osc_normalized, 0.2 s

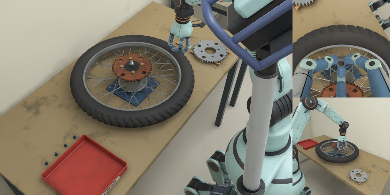R 424 -119 189, 1 0 -100, -39 92 -1, 15, tips 0 -16 146, 14 7 146, -12 7 146. Base. Camera -168 777 1083, 44 -49 -75, -76 -66 -1

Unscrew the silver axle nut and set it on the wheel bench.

[-0.174, -0.238, -0.107, -0.002, 0.006, -0.268, 1.00, 0.000, -0.001, 0.006, 0.012, 0.012, 0.012, -0.012, 0.007, 0.006, 0.000, 0.000, 0.000]
